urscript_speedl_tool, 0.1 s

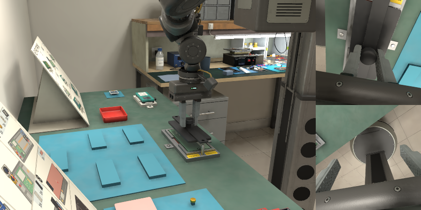R 114 181 1095, 0 100 0, 6 0 100, 110. L 91 321 807, 0 100 0, -95 0 -32, 27. Camera 390, 0 32 95, 100 0 0

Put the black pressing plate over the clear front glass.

speedl(in_tool([0.000, 0.000, 0.000, 0.00, 0.00, 0.00]), a=5) # right
rq_move(0) # right
speedl(in_tool([-0.001, 0.002, 0.028, 0.00, 0.00, 0.00]), a=5) # left
rq_move(255) # left
